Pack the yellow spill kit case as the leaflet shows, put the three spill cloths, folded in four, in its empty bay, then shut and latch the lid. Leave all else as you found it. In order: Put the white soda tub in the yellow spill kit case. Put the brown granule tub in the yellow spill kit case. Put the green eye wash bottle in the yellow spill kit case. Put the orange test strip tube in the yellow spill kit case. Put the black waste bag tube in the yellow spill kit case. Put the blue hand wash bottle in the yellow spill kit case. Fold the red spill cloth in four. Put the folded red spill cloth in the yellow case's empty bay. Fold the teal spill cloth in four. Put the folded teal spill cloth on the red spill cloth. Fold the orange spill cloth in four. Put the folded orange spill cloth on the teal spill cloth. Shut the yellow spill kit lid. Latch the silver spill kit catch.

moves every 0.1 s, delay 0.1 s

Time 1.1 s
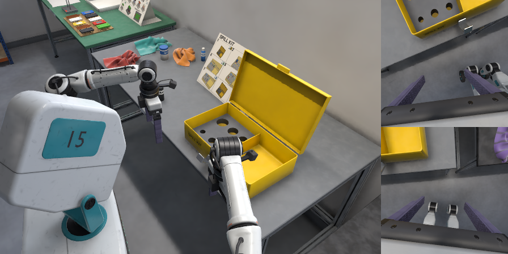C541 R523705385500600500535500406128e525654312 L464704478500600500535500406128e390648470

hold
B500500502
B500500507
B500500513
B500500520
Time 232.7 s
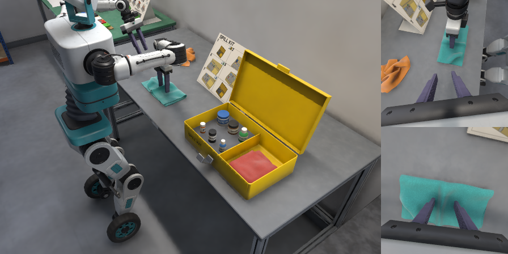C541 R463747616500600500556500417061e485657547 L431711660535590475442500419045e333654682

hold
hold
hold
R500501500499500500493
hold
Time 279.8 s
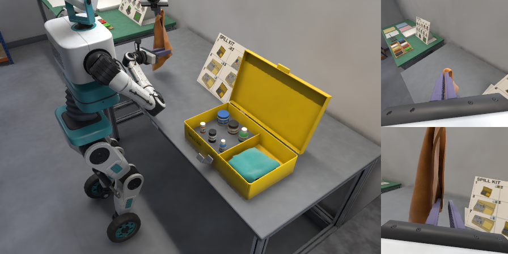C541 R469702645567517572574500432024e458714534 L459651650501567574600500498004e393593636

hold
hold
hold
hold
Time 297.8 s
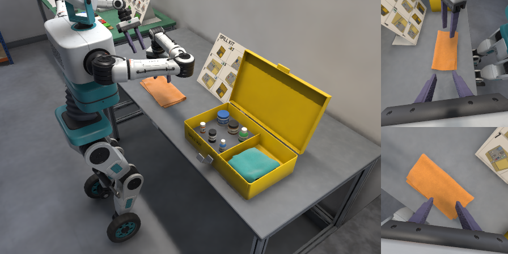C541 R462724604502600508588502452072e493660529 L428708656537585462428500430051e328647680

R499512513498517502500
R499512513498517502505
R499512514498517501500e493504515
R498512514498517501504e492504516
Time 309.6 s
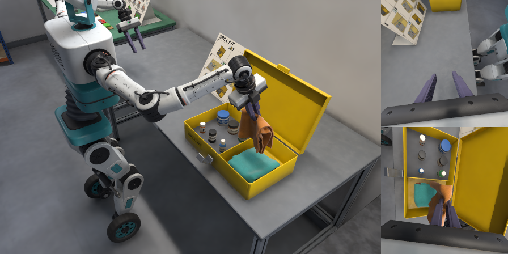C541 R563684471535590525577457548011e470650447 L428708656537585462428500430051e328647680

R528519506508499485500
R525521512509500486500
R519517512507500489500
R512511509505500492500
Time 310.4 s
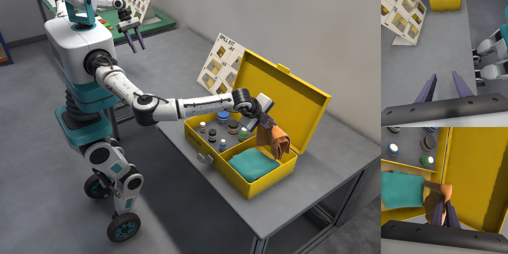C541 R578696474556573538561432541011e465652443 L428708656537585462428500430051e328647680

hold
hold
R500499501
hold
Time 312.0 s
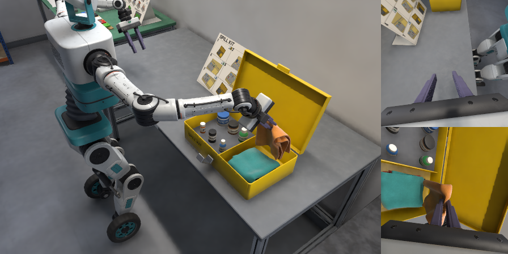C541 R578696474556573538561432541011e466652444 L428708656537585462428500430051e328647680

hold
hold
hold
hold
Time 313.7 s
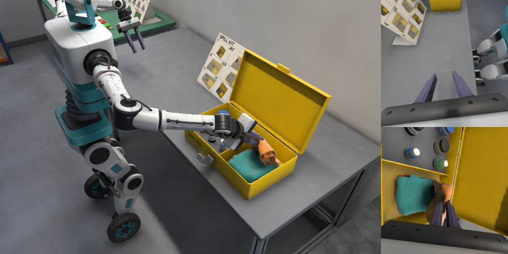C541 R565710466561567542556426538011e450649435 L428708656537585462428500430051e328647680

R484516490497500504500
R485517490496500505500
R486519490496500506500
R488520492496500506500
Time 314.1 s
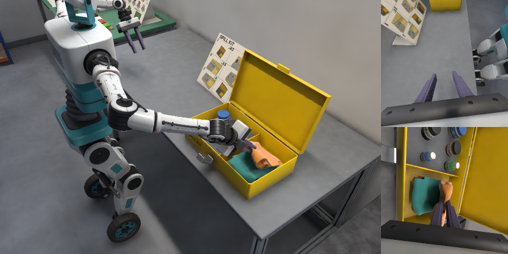C541 R559716462557572538560431541011e448648434 L428708656537585462428500430051e328647680

R491516494497500505500
R495511497498500504500
R497506498498500503500
hold
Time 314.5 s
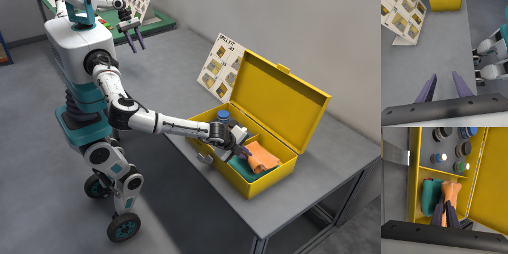C541 R556723460552577536564437543011e449648434 L428708656537585462428500430051e328647680

hold
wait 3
R500500499
hold
hold
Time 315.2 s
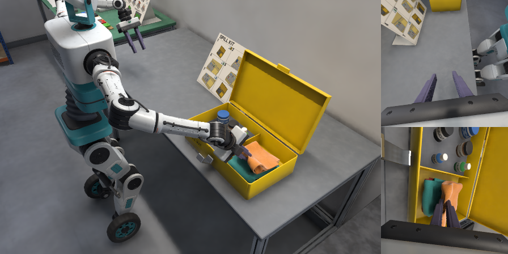C541 R556723460552578535565437544011e449648434 L428708656537585462428500430051e328647680

hold
R499502499
R498505498499500502500
R497507497498500503500
R496509498497500504500
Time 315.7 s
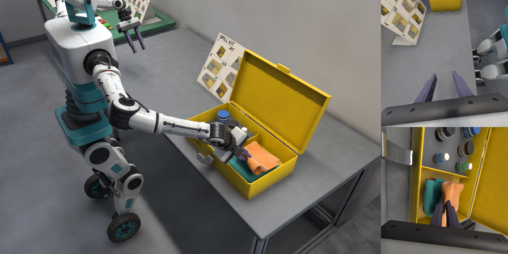C541 R555724459551579535566439544011e449648434 L428708656537585462428500430051e328647680

R497508498497500504500
R498505499497500504500
R499503500
hold
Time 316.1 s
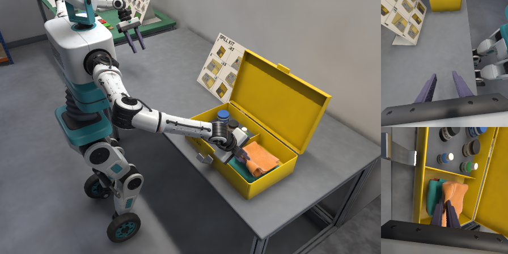C541 R554727459546583531569444546010e451648435 L428708656537585462428500430051e328647680

hold
hold
R500499500500500501510
R500498499499500502520
R499497499498500503500
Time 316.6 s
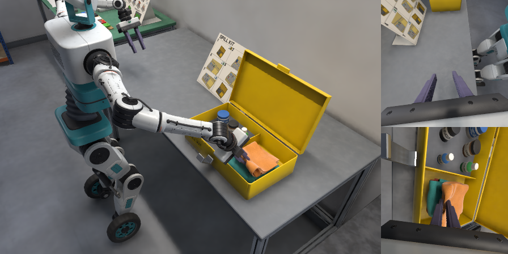C541 R554727459546583531569445546010e451648435 L428708656537585462428500430051e328647680

R496494498497500503500
R493489496497500504500
R491482494497500505500
R491475495497500505500
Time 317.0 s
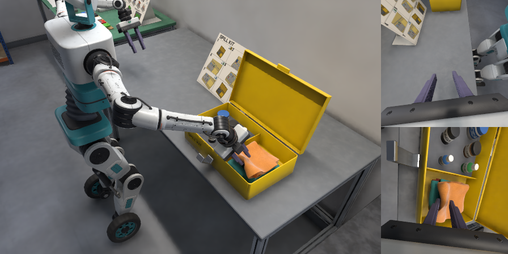C541 R552723457541587528572450549030e451647435 L428708656537585462428500430051e328647680

R491469498498500504500
R492466501499500502500
R493466506499500501505
R494468515500499500500
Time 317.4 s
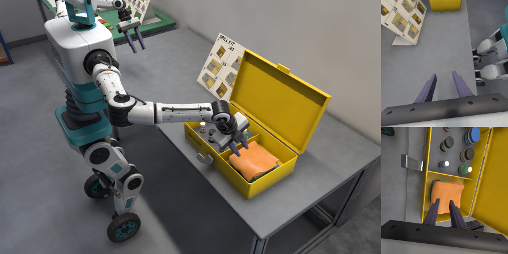C541 R548709457538589525574455550030e449645434 L428708656537585462428500430051e328647680

R496471522501500499509
R497473526502500498500
R497473528502500497505
R497473528502500497500e501502500
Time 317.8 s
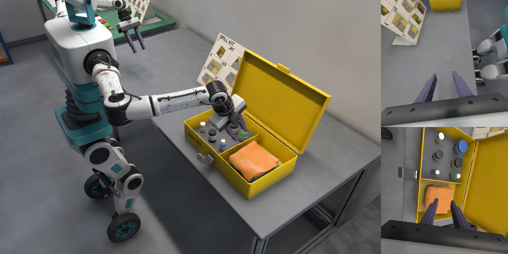C541 R546696466539588526573453549044e447644434 L428708656537585462428500430051e328647680

R497473527502499498504e504504501
R497474527502499498500
R497475526502500498500
R497480520502500498500
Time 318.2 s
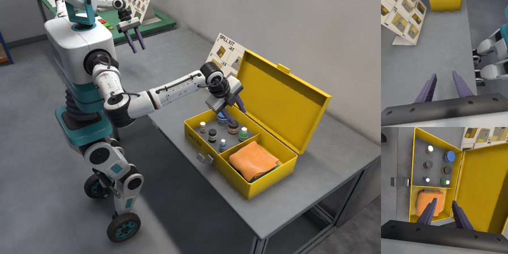C541 R545685478542586528571449548048e447644434 L428708656537585462428500430051e328647680

R498487513
R500494507
hold
hold
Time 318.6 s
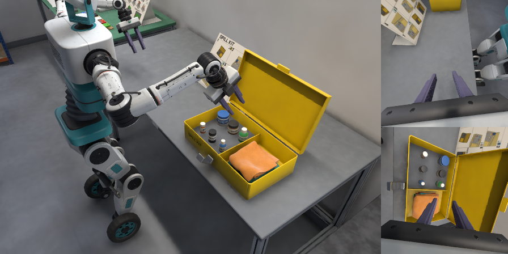C541 R544680483544585530570447548048e449645435 L428708656537585462428500430051e328647680

hold
R503493507
R507485515
R512478522
R515474527
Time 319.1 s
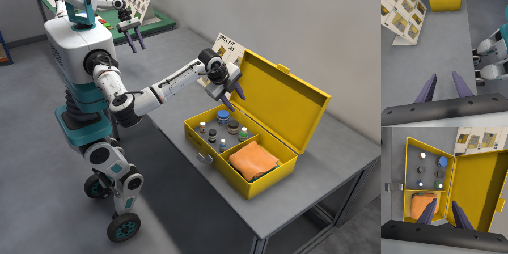C541 R546677486544585530570447548048e453646436 L428708656537585462428500430051e328647680

R516471530
R516471530499500500500
R516471530
R517472531
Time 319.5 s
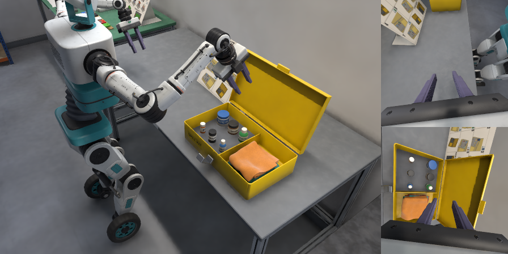C541 R552664499543585530570448548048e471651448 L428708656537585462428500430051e328647680

R520477532500501501500e533492541
R524482532
R527491532499500500500
R530498532
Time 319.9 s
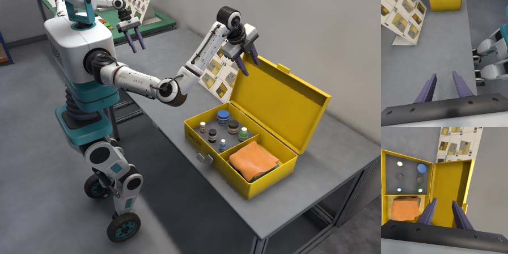C541 R561654513542586529572449548048e486648466 L428708656537585462428500430051e328646680

R532502532
R532503530499500499500
R525503522
R516502514
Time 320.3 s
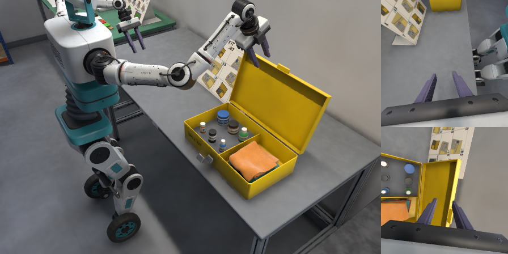C541 R574654527541587528572450549048e493643484 L428708656537585462428500430051e328646680

R509501506500501499500
hold
hold
hold
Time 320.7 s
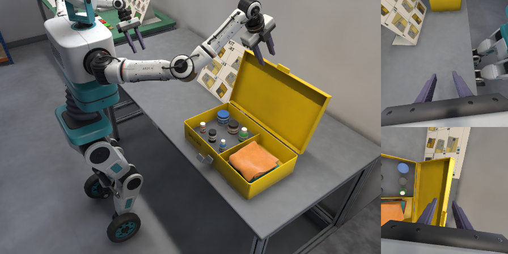C541 R578654531541587528572450549048e495641490 L428708656537585462428500430051e328646680

R502506502
R505512504
R508517505
R509521506
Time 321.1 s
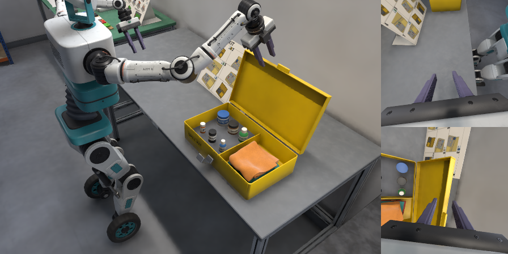C541 R579657531542587528572450549048e495643490 L428708656537585462428500430051e328646680

R510523507
R510522506
R507517504
R504511503
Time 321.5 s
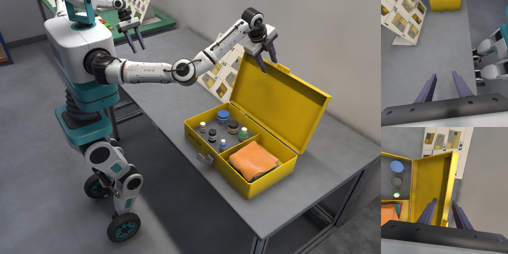C541 R584668534541587528572450549048e496647491 L428708656537585462428500430051e328646680

R502504502
hold
R500500500
hold
hold
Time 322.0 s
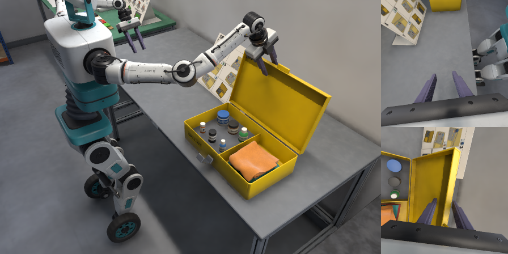C541 R584669535542587528572450549048e496648492 L428708656537585462428500430051e328646680

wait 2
B499500500
B498500500
hold
B498500500
B497500500
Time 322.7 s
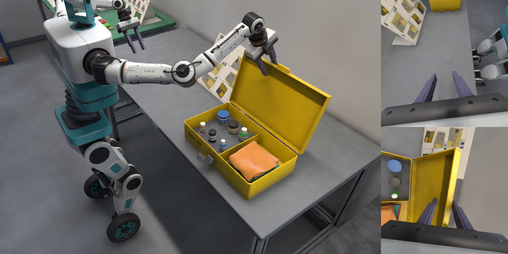C541 R584669535542587528572450549048e495648491 L427708655537585462428500430051e327646680

B496500500
B496500500
B496500500
B496500500
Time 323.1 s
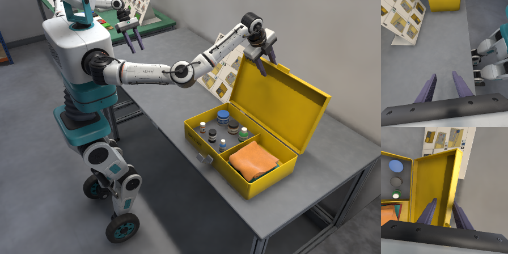C541 R583669534542587528572450549049e494648490 L426708654537585462428500430051e326646678

B496500500
B496500500
B495500500
B495500500
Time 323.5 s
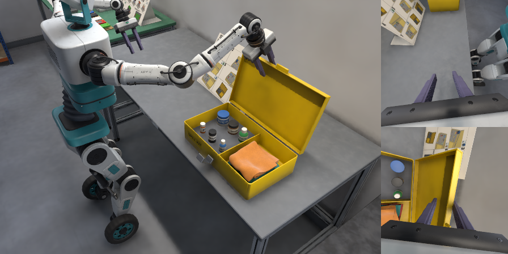C541 R581669533542586528571449548049e493648490 L424708654537585462428500430051e325646678

B495500500
B495500500
B495500500
B495500500
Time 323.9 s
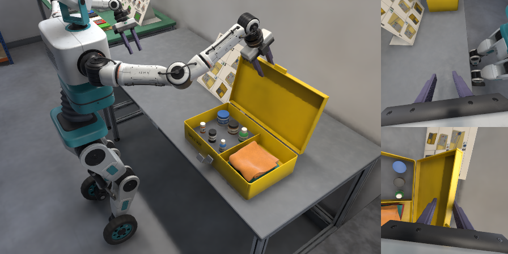C541 R580669532542586528571449548049e491648488 L423708652537585462428500430051e323646676

B494500500
B494500500
B495500500
B495500500
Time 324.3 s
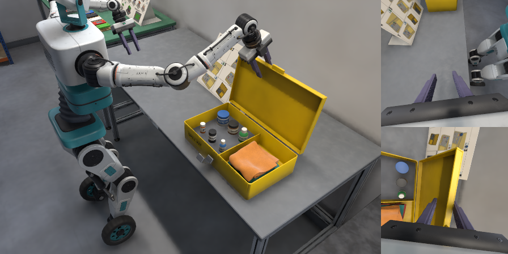C541 R577669530542586528571450548049e489648487 L421708651537585462428500430051e321646675

B495500500
B495500500
B495500500
B496500500
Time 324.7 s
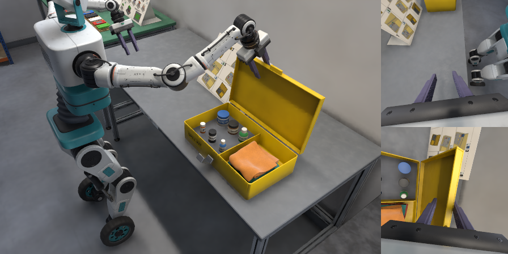C541 R575669529542586528572450549049e486648485 L419708650537585462428500430051e319646674

B496500500
B496500500
B497500500
B497500500
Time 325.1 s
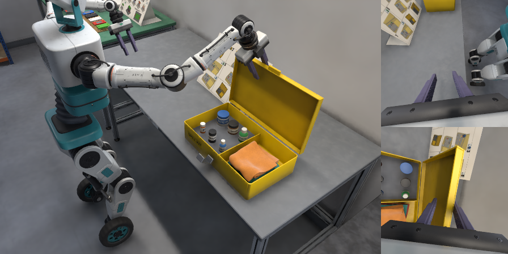C541 R574669528542587528572450549049e485648485 L417708649537585462428500430051e317646673

B497500500
hold
B498500500
hold
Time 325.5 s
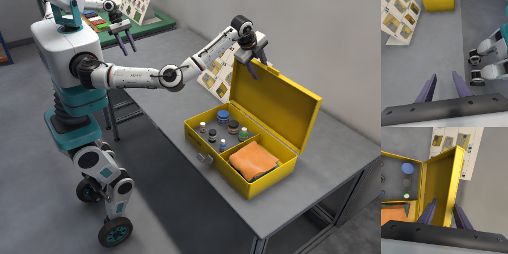C541 R573669527542587528572450549049e484648484 L416708648537585462428500430051e317646672

hold
B499500500
hold
hold
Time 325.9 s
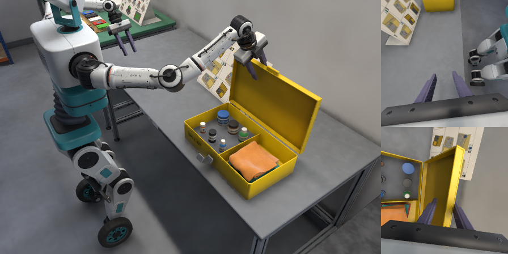C541 R573669527542587528572450549049e484648484 L416708648537585462428500430051e316646672

B498500500
B496500500
B494500500
B493500500
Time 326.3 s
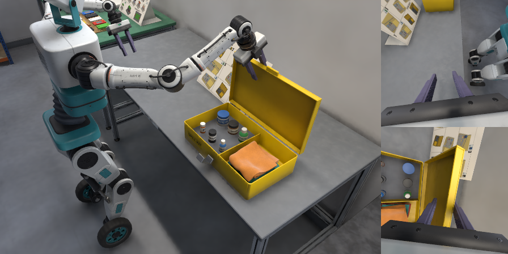C541 R572669526542587528572450549049e483648483 L415708647537585462428500430051e315646671

B492500500
B491500500
B490500500
B490500500
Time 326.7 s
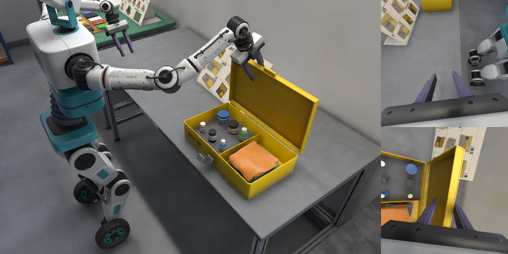C541 R569669525542587528572450549049e480648481 L412708645537585462428500430051e312646669

B490500500
B490500500
B490500500
B491500500
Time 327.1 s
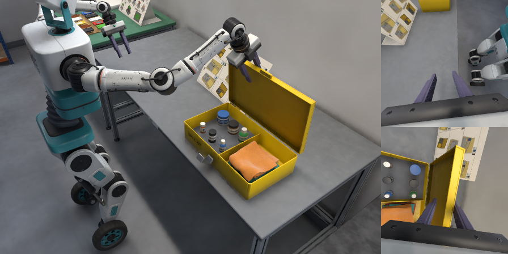C541 R565669522542587528572450549049e476648478 L408708643537585462428500430051e308646666

B492500500
B493500500
B495500500
B496500500
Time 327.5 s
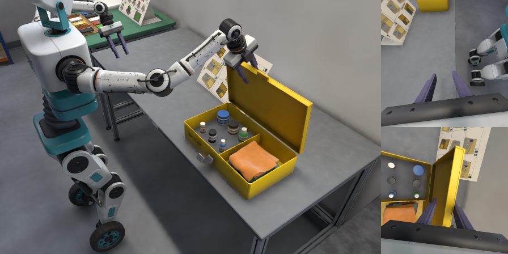C541 R562669520542587528572450549049e473648477 L405708641537585462428500430051e306646665

hold
B499500500
B498500500
B496500500
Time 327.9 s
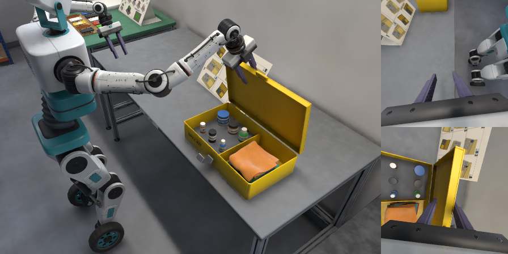C541 R561669519542587528572450549048e473648476 L405708640537585462428500430051e305646664

B494500500
B493500500
B492500500
B491500500
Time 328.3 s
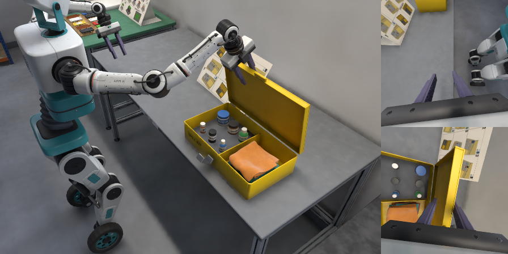C541 R559669518542587528572450549048e471648475 L403708639537585462428500430051e303646663

B491500500
B492500500
B493500500
B495500500
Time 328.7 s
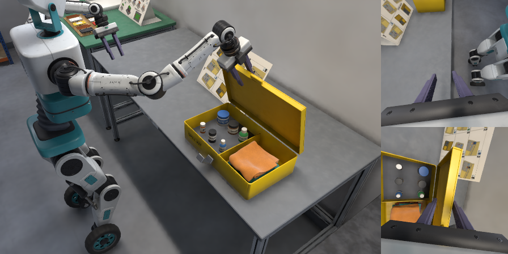C541 R556669516542587528572450549048e467648473 L399708637537585462428500430051e300646661

hold
hold
hold
hold
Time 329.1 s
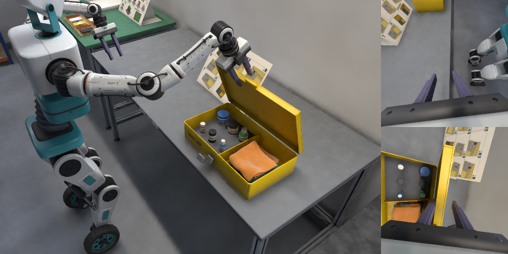C541 R555669515542587528572450549049e466648472 L398708636537585462428500430051e299646660

hold
R496501497501501497500
R491503493502501495494
R486505488502501492500
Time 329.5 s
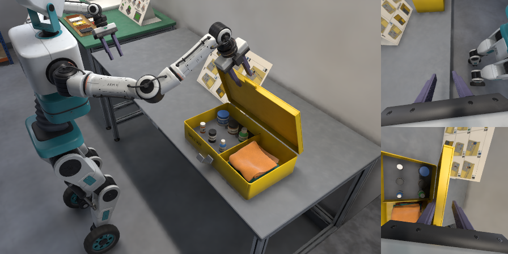C541 R554670515544585528571447548049e466649470 L398708636537585462428500430051e299646660

R483506487503502490492
R481507486503503491500
R481508487503502491500
R481510488503502491500
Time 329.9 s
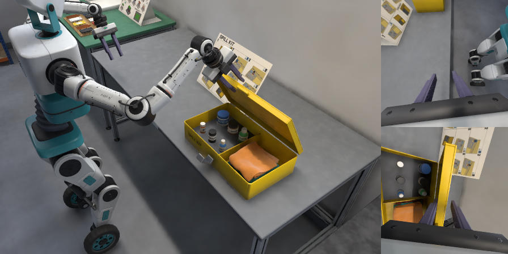C541 R547673509557577529564436543041e459658451 L398708636537585462428500430051e299646660

R481512488502503491496
R482512488502503491500
R483512489502503492500
R483513489503503492500
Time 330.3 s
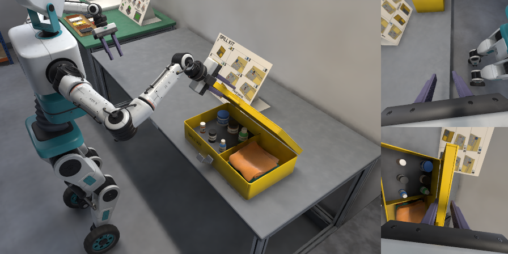C541 R539678503569566529555426538037e446657433 L398708636537585462428500430051e299646660

R484514489503504491500
R484516489503504491500
R485516490503503491500
R485517491503504491500
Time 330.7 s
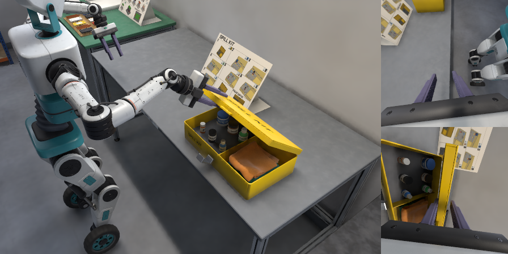C541 R532685499580554527546417531037e433646422 L398708636537585462428500430051e299646660

R486518491503504492500
R487518492503503492500
R488519492504503492500
R489519492504503491500
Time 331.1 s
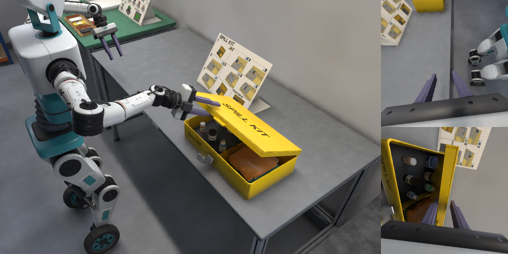C541 R526693495587542525536410525037e427641419 L398708636537585462428500430051e299646660

R490519493504503491500
R491520494505502492500
R491521494505500492500
R491522494505500492500
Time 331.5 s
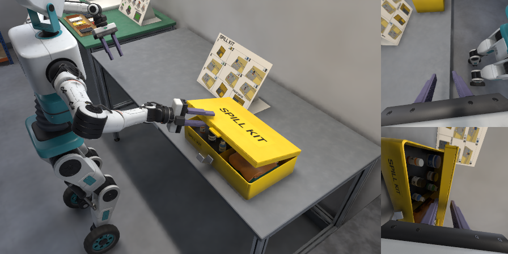C541 R521702492592529525525405517037e427643419 L399708636537585462428500430051e299646660

R492521495505500493500
R494519496504500494500
R495518497503500495500
R495515497503500496500
